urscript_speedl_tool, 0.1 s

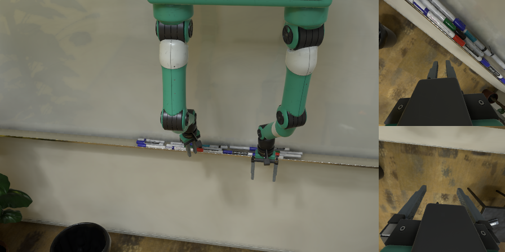R 277 1193 1348, 0 100 0, 98 0 -19, 80. L -29 1124 1451, 5 96 27, 84 -19 51, 19. Base. Camera 1910, -2 56 83, 100 4 0

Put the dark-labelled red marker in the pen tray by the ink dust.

speedl(in_tool([0.000, 0.000, 0.000, 0.00, 0.00, 0.00]), a=5) # right
rq_move(0) # right
speedl(in_tool([0.072, 0.090, 0.040, -0.01, 0.01, -1.05]), a=5) # left
rq_move(194) # left
set_base([0.000, 0.000, 0.00])
